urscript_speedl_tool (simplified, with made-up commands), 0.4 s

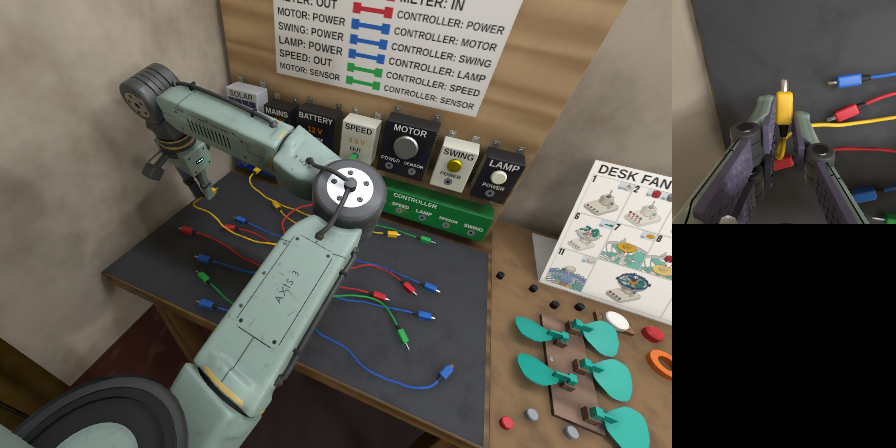R -267 431 556, 3 97 26, 84 11 -53, 12. Base. Camera 523, 5 68 73, 100 -8 0

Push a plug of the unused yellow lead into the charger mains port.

speedl(in_tool([0.217, -0.111, 0.115, 0.12, -0.03, -0.27]), a=5)
rq_move(255)
set_base([0.000, 0.000, 0.000])
